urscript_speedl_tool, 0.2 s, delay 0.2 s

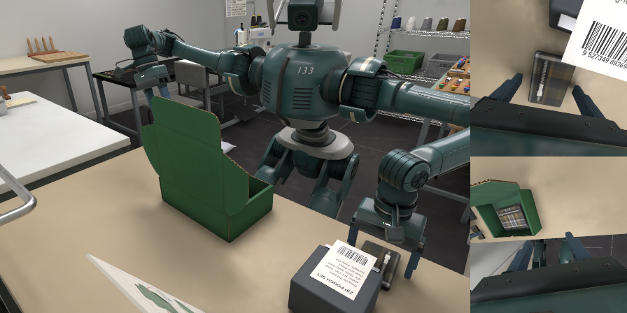R -218 298 858, 26 94 -22, -70 34 63, 65. L 287 479 454, 0 100 0, -80 1 60, 100. Base. Camera 501, -1 47 88, 100 1 0

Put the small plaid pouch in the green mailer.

speedl(in_tool([0.000, 0.000, 0.000, 0.00, 0.00, 0.00]), a=5) # right
rq_move(103) # right
speedl(in_tool([0.001, 0.001, 0.001, 0.00, 0.00, 0.00]), a=5) # left
rq_move(24) # left
set_base([0.000, 0.000, 0.00])
